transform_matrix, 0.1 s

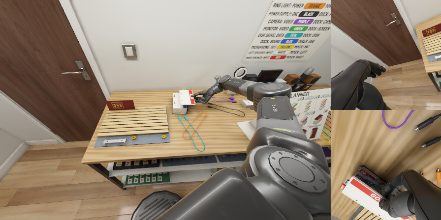R 508 -520 93, 53 83 -15, -8 -13 -99, 0, tips 15 40 125, 24 54 125, 7 54 126, -10 43 55, -22 42 51. L 271 340 477, 0 0 -100, -100 0 0, 96, tips 15 12 123, 21 -106 124, 4 -106 125, -13 -107 122, -28 -104 102. Base. Head -30 44. Camera 76 -42 580, 61 -36 -71, -50 -87 1
right matrix: 0.842 -0.077 0.534 0.508 -0.539 -0.126 0.833 -0.520 0.003 -0.989 -0.147 0.093; gripper: 0.000; thumb: 0.015 0.040 0.125; index: 0.024 0.054 0.125; middle: 0.007 0.054 0.126; ring: -0.010 0.043 0.055; little: -0.022 0.042 0.051
left matrix: -0.001 -1.000 0.000 0.271 -1.000 0.001 0.003 0.340 -0.003 0.000 -1.000 0.477; gripper: 0.096; thumb: 0.015 0.012 0.123; index: 0.021 -0.106 0.124; middle: 0.004 -0.106 0.125; ring: -0.013 -0.107 0.122; little: -0.028 -0.104 0.102
base: 0.000 0.000 0.000
head: -0.519 0.766

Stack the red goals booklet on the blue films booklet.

right matrix: 0.842 -0.070 0.535 0.523 -0.539 -0.149 0.829 -0.501 0.022 -0.986 -0.163 0.099; thumb: 0.016 0.058 0.118; index: 0.022 0.046 0.122; middle: 0.006 0.045 0.121; ring: -0.010 0.043 0.056; little: -0.021 0.041 0.051
